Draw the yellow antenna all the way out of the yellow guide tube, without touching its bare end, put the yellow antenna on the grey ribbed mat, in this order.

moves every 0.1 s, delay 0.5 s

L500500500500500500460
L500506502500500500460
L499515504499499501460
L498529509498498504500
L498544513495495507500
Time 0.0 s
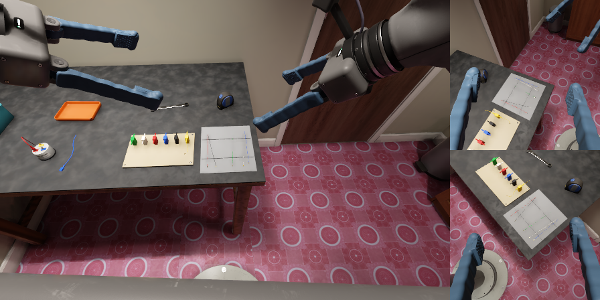C554 R523569332450576542549486586124e626563298 L466550329571552547541523412124e354563274

L497556517493493511460
L497565519491491514460
L496569520490490516460
L495570521489489517460
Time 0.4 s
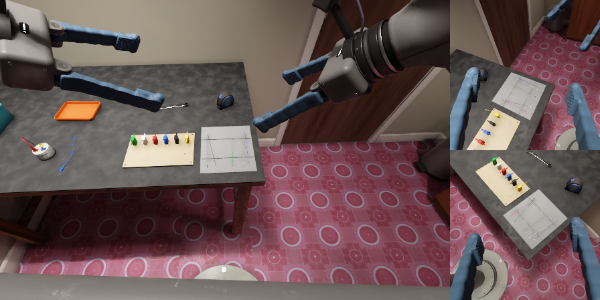C554 R523569332450576542549486586124e626563298 L466552330571552547541523412123e354563274

L495570521490489517460
L495570520490489517460
L495571520490489517475
L495571519489489517500
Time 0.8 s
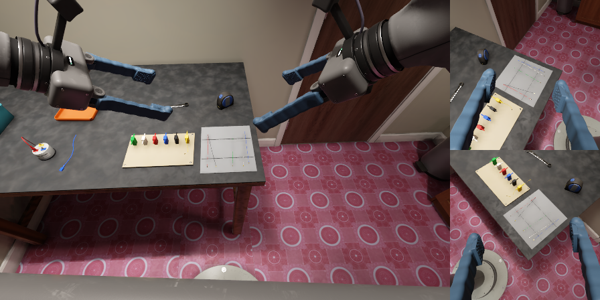C554 R523569332450576542549486586124e626563298 L465570335561563547545521413084e356566276

L495571519489489517500
L495570519490489517500
L496569518490489516500
L497567517491490516500
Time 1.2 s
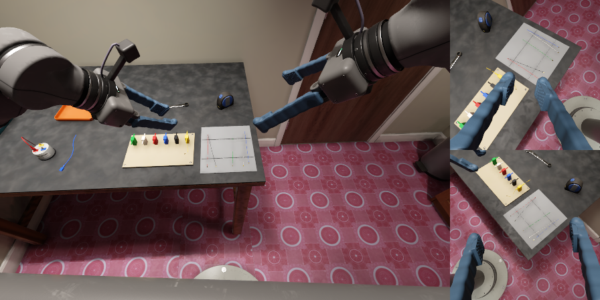C554 R523569332450576542549486586124e626563298 L464592342543578545551520416025e361570285

L498560514492492513500e526508523
L498549510495494509500e519506516
L499534507e510504508
hold
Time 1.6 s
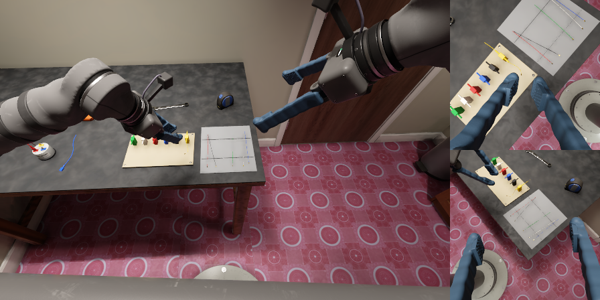C554 R523569332450576542549486586124e626563298 L462615348523589539557520420020e369575295

L500508501
hold
hold
hold
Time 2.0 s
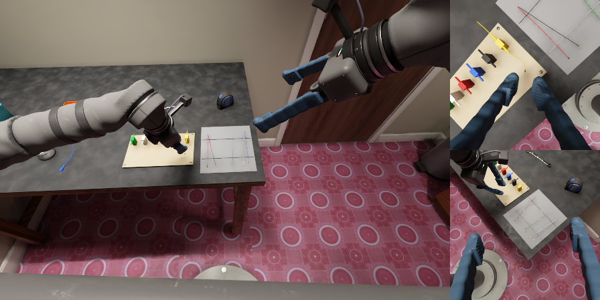C554 R523569332450576542549486586124e626563298 L461633352508594532561521424020e378579302

L500506502
L500514503
L500523505
L500528507
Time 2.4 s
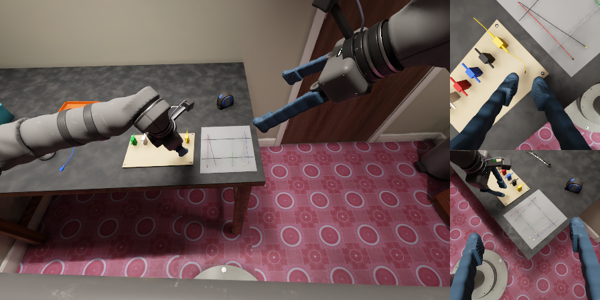C554 R523569332450576542549486586124e626563298 L461637353507594532562521424020e379580303

L500527507
L501523506e504507501
L501518505e504502502
L501514504e503498504
hold
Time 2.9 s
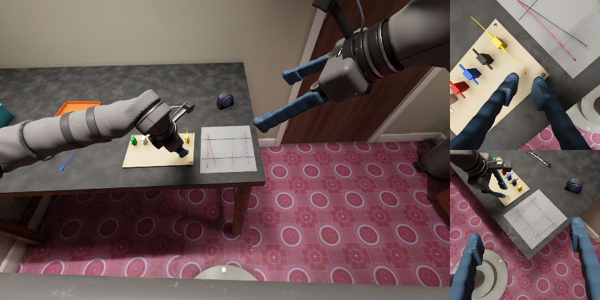C554 R523569332450576542549486586124e626563298 L461640354507594532562521424020e379581303

L500505501500500500500
hold
hold
hold
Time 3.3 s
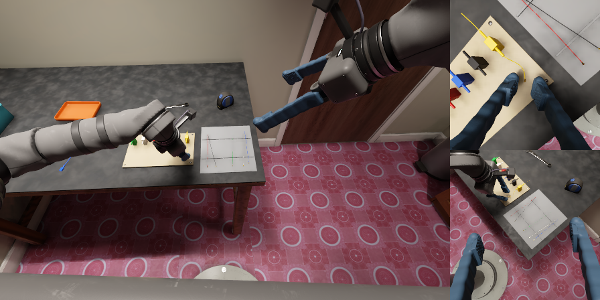C554 R523569332450576542549486586124e626563298 L461648356507595532562521424020e380584302

L500500500500500500487
hold
hold
hold
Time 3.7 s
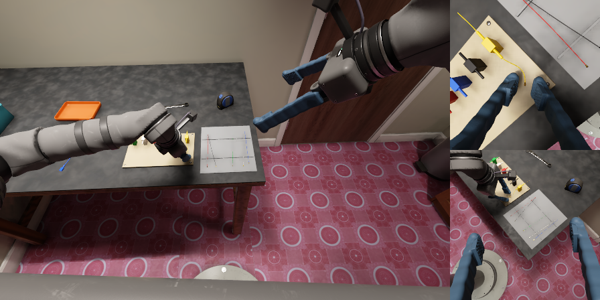C554 R523569332450576542549486586124e626563298 L462650357507595532562521424020e381584303

hold
hold
hold
L500501501
hold
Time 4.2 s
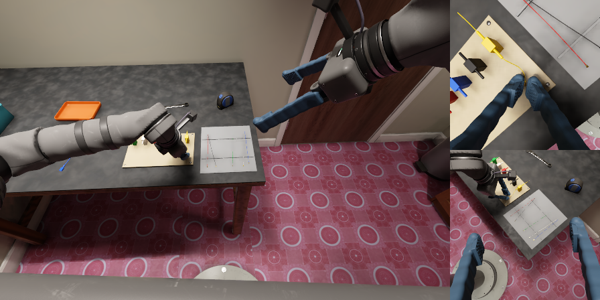C554 R523569332450576542549486586124e626563298 L461650357507595532562521424003e381584303

hold
hold
hold
hold
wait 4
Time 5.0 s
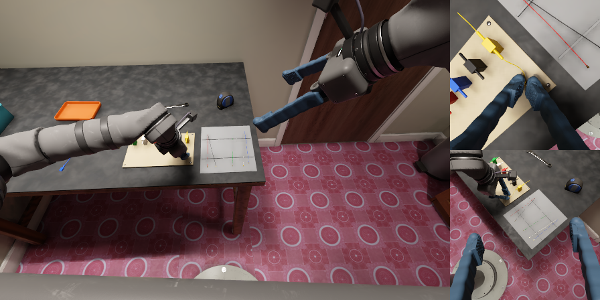C554 R523569332450576542549486586124e626563298 L461651357507595532562521424003e381584303

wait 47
L501499493
L502498485
L503496475498500501500
L503494468497500501500
L503492464495500502500
L503490461494500502500
L503488460493500502500
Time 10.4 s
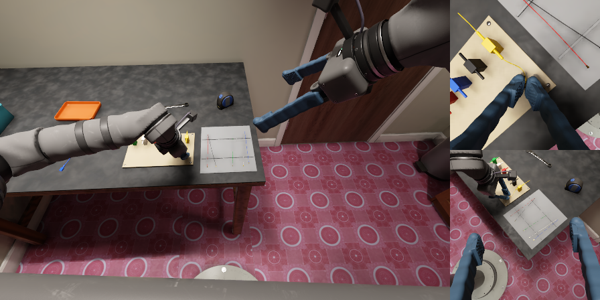C554 R523569332450576542549486586124e626563298 L462650357507594532562521424002e381584303

L503485460492500502500
L503478462493500502500
L505469467494500502500
L507460475
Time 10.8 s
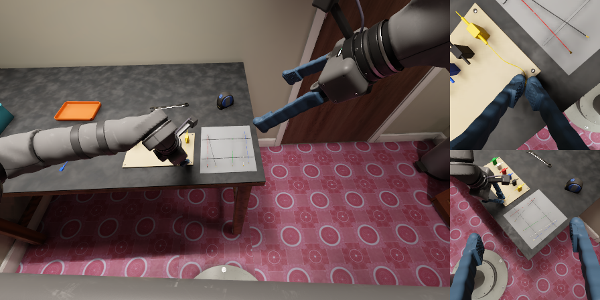C554 R523569332450576542549486586124e626563298 L463649348506595530562520424002e380583302

L509454482497500501500
L509456488
L508463491
L505476495
